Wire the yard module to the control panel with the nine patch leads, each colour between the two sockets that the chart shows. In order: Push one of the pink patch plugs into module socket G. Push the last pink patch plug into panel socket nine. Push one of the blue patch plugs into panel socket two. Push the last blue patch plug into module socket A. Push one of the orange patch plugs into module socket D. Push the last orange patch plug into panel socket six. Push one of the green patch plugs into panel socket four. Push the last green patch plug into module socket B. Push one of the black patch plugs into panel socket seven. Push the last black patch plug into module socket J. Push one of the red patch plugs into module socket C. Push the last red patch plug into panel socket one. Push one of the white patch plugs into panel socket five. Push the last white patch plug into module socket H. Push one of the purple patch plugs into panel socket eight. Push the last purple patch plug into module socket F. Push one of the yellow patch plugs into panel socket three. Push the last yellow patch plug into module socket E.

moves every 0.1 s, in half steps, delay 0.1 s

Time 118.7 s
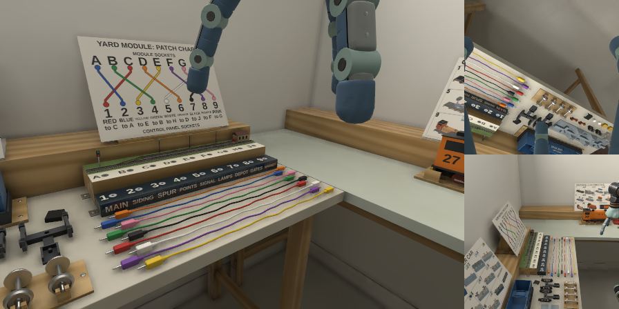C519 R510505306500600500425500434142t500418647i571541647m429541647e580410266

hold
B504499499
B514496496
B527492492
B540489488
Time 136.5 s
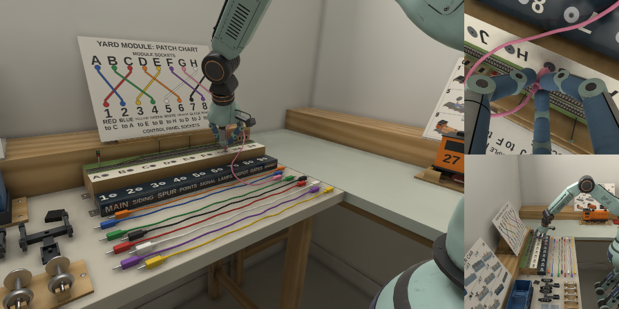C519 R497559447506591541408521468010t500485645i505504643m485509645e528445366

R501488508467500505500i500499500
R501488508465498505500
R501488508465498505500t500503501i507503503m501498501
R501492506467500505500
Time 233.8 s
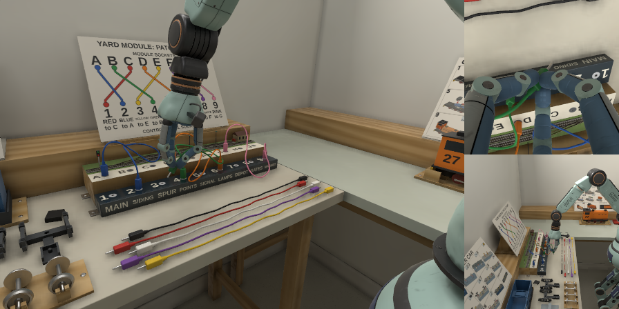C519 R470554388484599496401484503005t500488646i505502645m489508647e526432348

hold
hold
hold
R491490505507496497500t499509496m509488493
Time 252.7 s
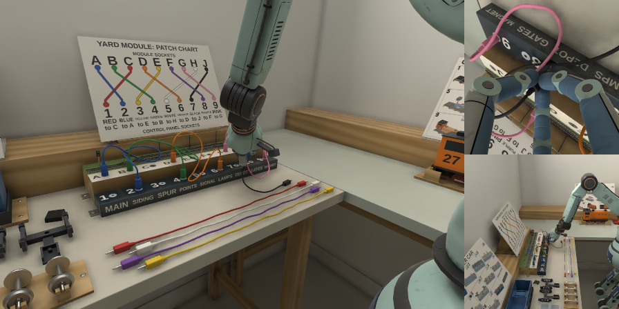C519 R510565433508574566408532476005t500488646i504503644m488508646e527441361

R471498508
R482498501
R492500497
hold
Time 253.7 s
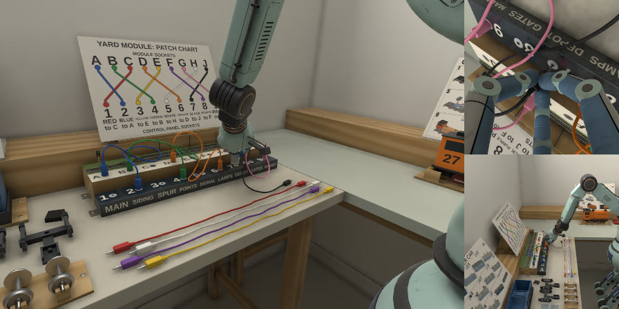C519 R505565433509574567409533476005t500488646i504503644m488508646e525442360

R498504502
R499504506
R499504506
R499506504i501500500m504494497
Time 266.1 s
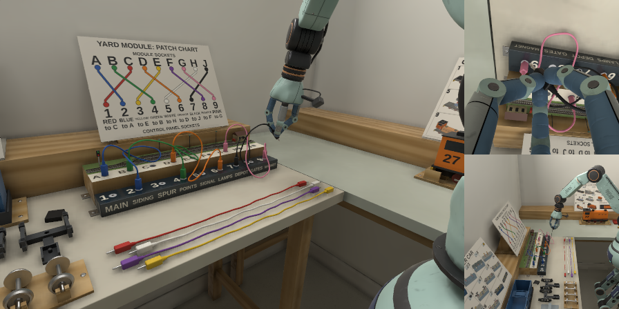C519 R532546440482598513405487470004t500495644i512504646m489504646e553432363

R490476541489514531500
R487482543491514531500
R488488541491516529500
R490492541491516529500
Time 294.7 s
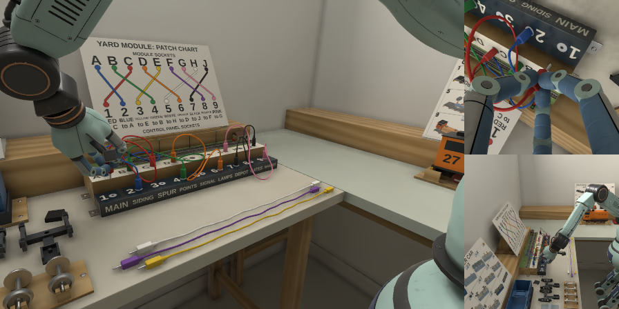C519 R436557381507580560408528474004t500488646i505502645m490508646e496449331

R502524500t499507497i500500501m506490495
Rt499507497
Rt499508496m507489494
Rt499509496
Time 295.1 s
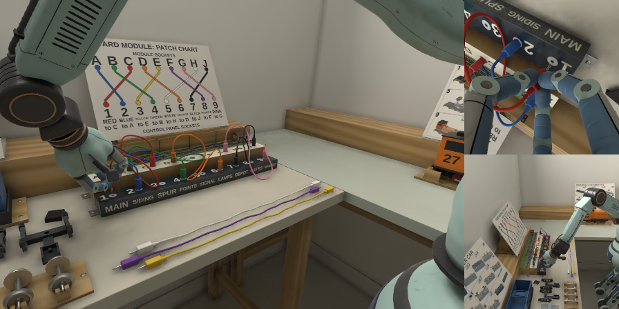C519 R436563381506579561408528473005t500487646i505502645m489508646e493453331

R500500500
R498506500505500497500
R496510497509500495500
R496512499507500497500
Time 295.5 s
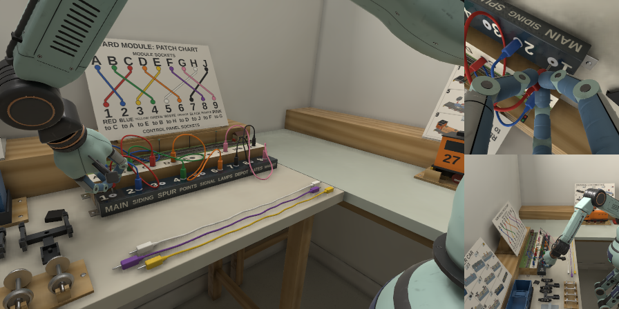C519 R436564381508578562408530474005t500487646i505502646m489508646e493454331

R498508502
R499506506
R499506506
R497506504
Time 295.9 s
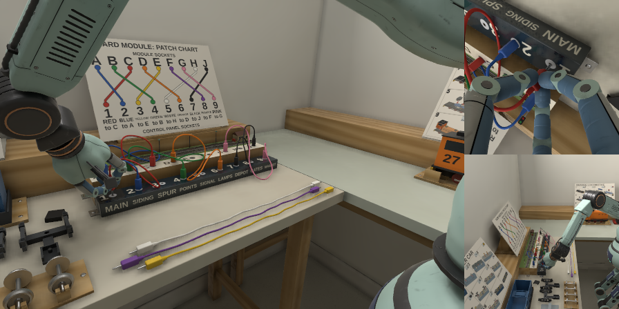C519 R435565382508577564408531475005t500487646i505502646m489508646e491456331

R497504504
R500506502
R502508502
R502510502
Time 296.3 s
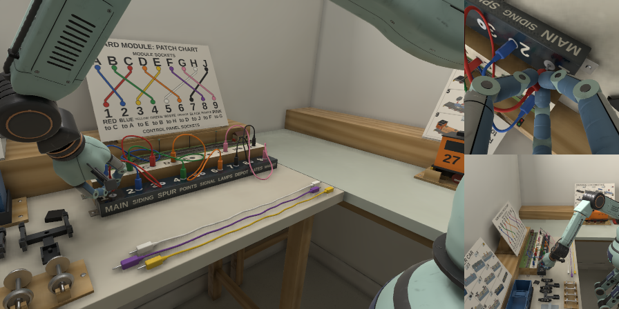C519 R435567382508576564408531475005t500487646i505502646m489508646e491457331

R502512500t499509495i500499499m508489494
Rt499510495m510489493
R500506502t499511494i498498498m510488492
Rt499511494i499499499
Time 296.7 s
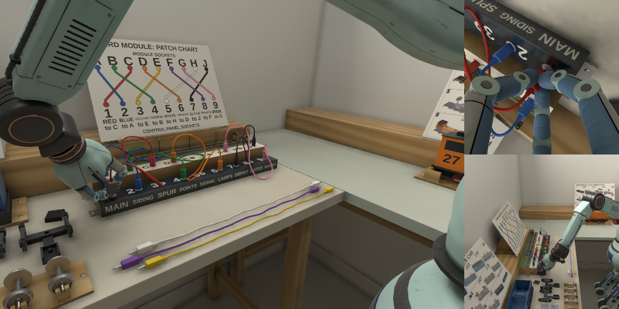C519 R435568382508576564408531475004t500488646i505502645m489507646e490458331

Rt499511494
Rt499508496m508492495
R500502500t500503499m503497499
R502500500498500500500t500499500i501501500m499500500
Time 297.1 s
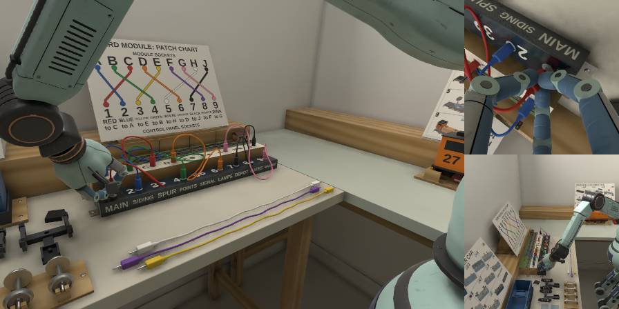C519 R435568382508576564408531475004t500488646i505502645m489508646e490458331

R501494504486500502500t500497500i503502500m497501500
R503490509469500503500t500497500
R500486510463500504500
R500486510463500504500m499500500
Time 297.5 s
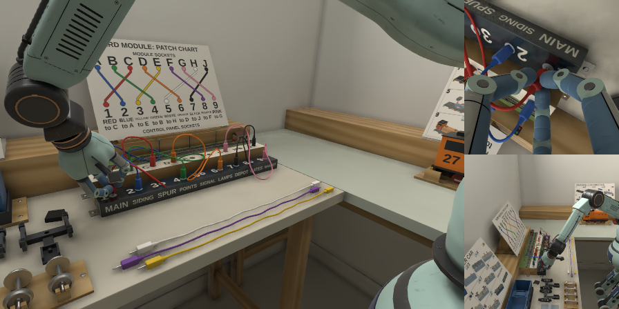C519 R436567383507585552408526471010t500484646i507503644m486509646e493455334

R500486510463500504500i505503501
R500486510463498506500m501500500
R500486510463498506500
R500488510463500504500t500504500i499500501m503497500
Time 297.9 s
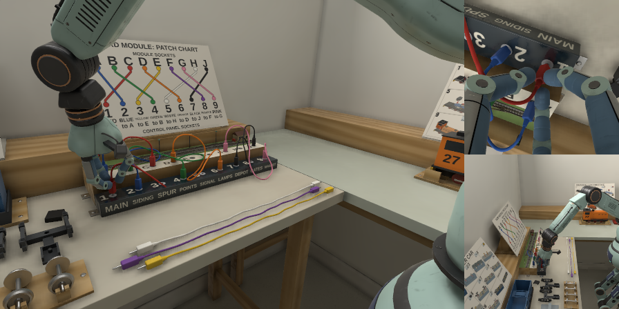C519 R435564384503596527407513465014t500484646i511506645m486509646e498452340

R501492508463500504500m503497500
R501496506465500505500t500504500m504497500
R501500504477500503500t500501499i498499499m502499499
R500502502t500505498i493496496m507496496
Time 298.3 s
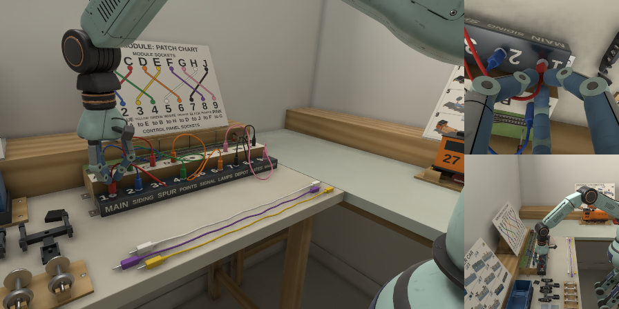C519 R435562385501600501407501463007t500488646i510505646m490506646e500455348

R500506500t500501500i498499499m502498499
R500510498t500505498i493497497m507496497
R500516498t500509495i489494493m512493493
R500520500t500511495i487493492m514492492
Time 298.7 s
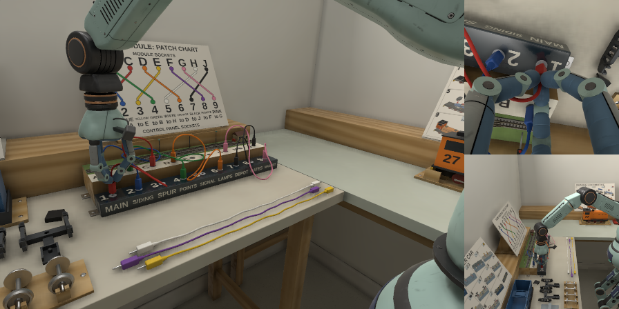C519 R435563385500600500407500463002t500490645i507504644m492504645e500456349

R502522500t500510495m513493492
R502526498
R500522498
R502520498
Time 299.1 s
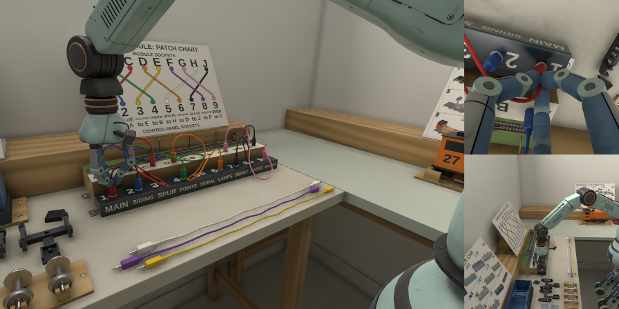C519 R435565385500600500407500463000t500491645i507503644m493504644e500457349

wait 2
R502510500t500508496i489494494m510494494
R502500500t500501498i497499498m503498498
R502492500t500494501i506504502m494503502
R502482500t500491501i509506502m491505502
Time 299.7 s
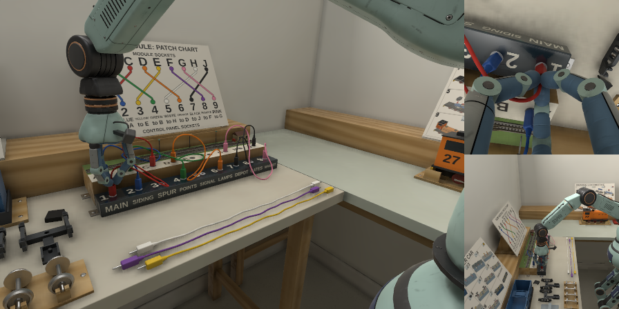C519 R435564385501600500407500463004t500489645i508504645m492505645e500457349

R502460498498502502500t500491502i510506502m491505502
R503440494495506503500t500496501i506503501m494503501
R509422491493510505500m498501501
R518418487491514507500
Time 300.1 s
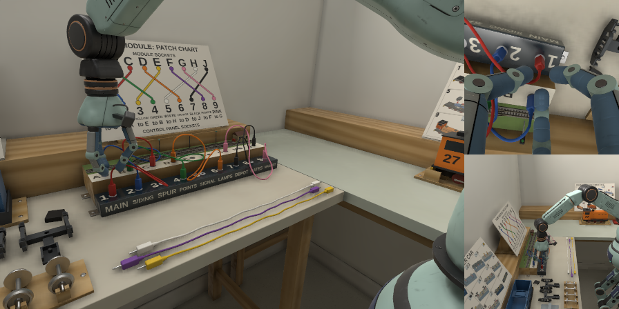C519 R436555384498600498406498466022t500481646i516509646m484509646e503452348

R525442482484520510500
R530472478480524511500
R534494477478526511500
R538502474478526511500
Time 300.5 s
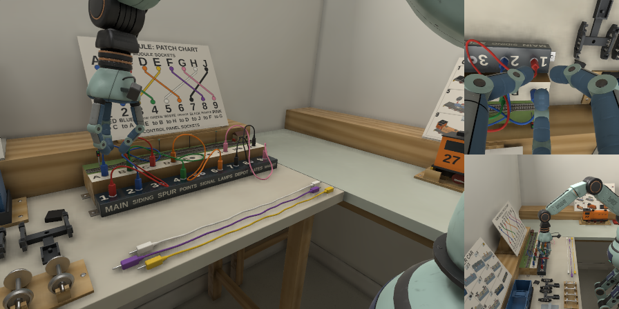C519 R441544380490599487402487482022t500481647i516509646m484509647e511442346

R541504472480526513500
R545506470480526513500
R548508467478526513500
R546508467478524511500
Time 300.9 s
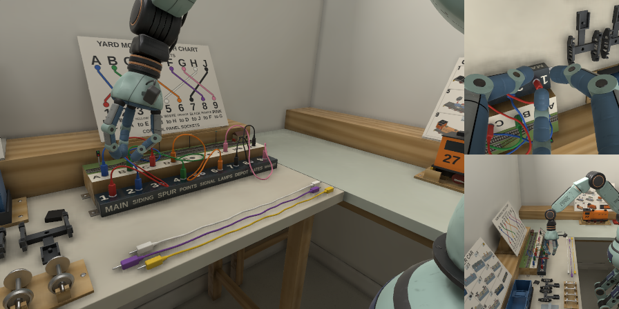C519 R451545373476594475403477505021t500481647i516509646m484509647e520435346

R548510467478524511500
R548514467478526513500
R548528465480524511500
R548544465482522509500
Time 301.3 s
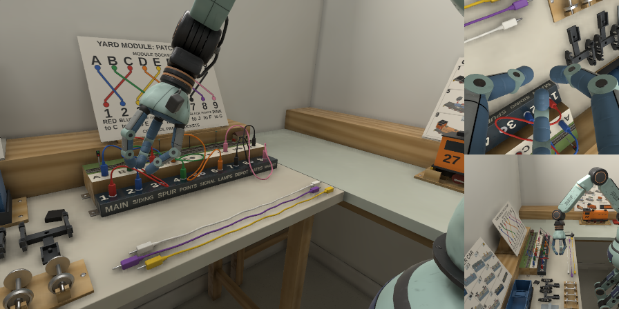C519 R462549364461585466409471531021t500481647i516509646m484509647e528430346

R546562467485518508500
R541572470487514508500
R530560476491510505500
R523544483495508503500
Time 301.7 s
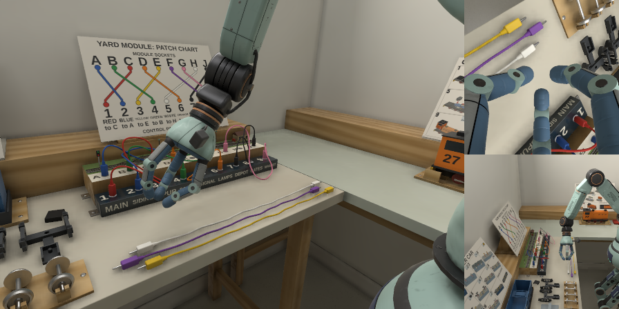C519 R470561358453580463415470543021t500481647i516509646m484509647e528433351

R514524490498504502500
hold
hold
hold
hold
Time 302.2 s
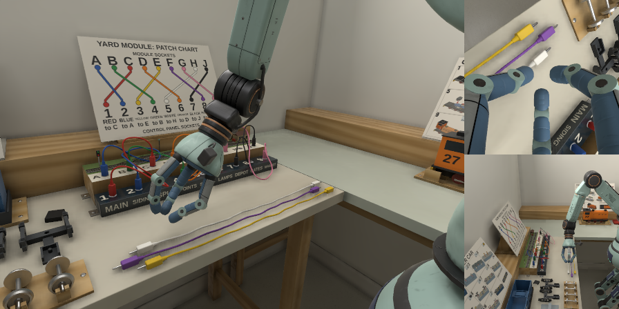C519 R472565357451579463416469546021t500481647i516509646m484509647e527436354

R487512492
R476526484
R469536479500502500500
R469538479
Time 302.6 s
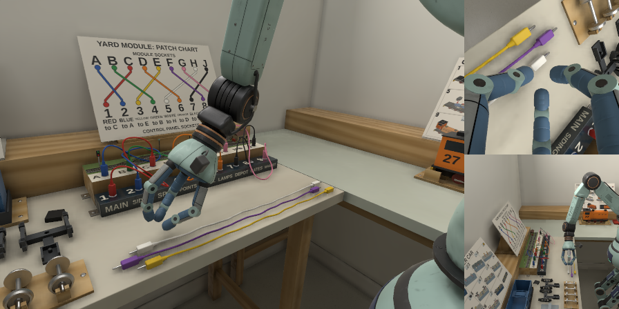C519 R469569354451579463416470546021t500481647i516509646m484509647e524438355

R476532484
R487526490
R495524495
R498522500
